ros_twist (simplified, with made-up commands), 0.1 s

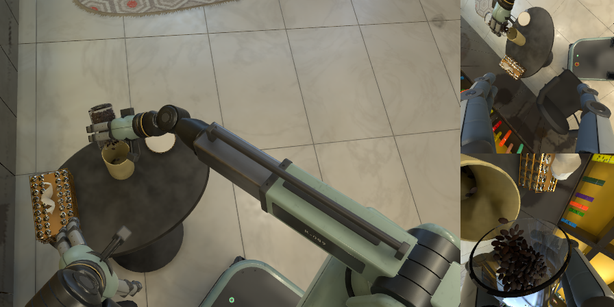R 772 -100 877, 70 45 -55, 18 64 75, 14, tips 0 -32 144, 12 -2 144, -12 0 145. L 491 114 1152, 21 -25 -94, -97 5 -23, 126, tips 0 75 145, 12 -74 147, -12 -74 147. Camera 337 112 1880, 12 -36 -93, -80 -58 12

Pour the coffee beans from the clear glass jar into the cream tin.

right_twist: {linear: {x: -0.005, y: 0.007, z: 0.007}, angular: {x: -0.12, y: -0.14, z: 0.05}}
right_gripper: {position: 0.000}
right_thumb: {thumb_x: 0.000, thumb_y: 0.000, thumb_z: 0.000}
right_index: {index_x: 0.000, index_y: 0.000, index_z: 0.000}
right_middle: {middle_x: 0.000, middle_y: 0.000, middle_z: 0.000}
left_twist: {linear: {x: 0.000, y: 0.000, z: 0.000}, angular: {x: 0.00, y: 0.00, z: 0.00}}
left_gripper: {position: 0.126}
left_thumb: {thumb_x: 0.000, thumb_y: 0.000, thumb_z: 0.000}
left_index: {index_x: 0.000, index_y: 0.000, index_z: 0.000}
left_middle: {middle_x: 0.000, middle_y: 0.000, middle_z: 0.000}
